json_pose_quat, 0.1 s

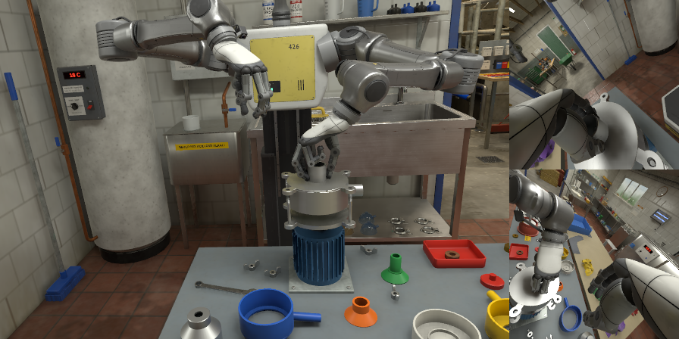R 654 -54 462, 0 0 -100, 71 71 0, 33, tips 15 26 134, 26 75 135, 7 75 135, -11 44 71. L 593 89 288, 1 1 -100, 3 100 1, 34, tips 15 -29 134, 26 -79 135, 6 -79 135, -11 -46 60. Base. Camera 1456 42 602, -94 -12 -32, -10 99 -7
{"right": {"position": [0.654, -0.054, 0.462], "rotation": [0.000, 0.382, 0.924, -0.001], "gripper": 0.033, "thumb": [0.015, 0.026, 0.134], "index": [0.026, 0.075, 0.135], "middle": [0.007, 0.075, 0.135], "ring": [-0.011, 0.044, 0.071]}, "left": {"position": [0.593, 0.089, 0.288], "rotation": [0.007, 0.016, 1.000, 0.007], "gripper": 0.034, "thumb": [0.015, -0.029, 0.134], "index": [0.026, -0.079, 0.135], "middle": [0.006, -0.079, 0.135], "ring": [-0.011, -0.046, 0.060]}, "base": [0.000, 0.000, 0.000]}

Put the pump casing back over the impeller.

{"right": {"thumb": [0.014, 0.026, 0.134], "index": [0.025, 0.075, 0.135], "middle": [0.007, 0.075, 0.136], "ring": [-0.011, 0.044, 0.072]}, "left": {"position": [0.594, 0.090, 0.287], "rotation": [0.008, 0.016, 1.000, 0.008], "gripper": 0.020, "thumb": [0.017, -0.080, 0.106], "index": [0.022, -0.049, 0.125], "middle": [0.006, -0.053, 0.124], "ring": [-0.011, -0.046, 0.061]}}
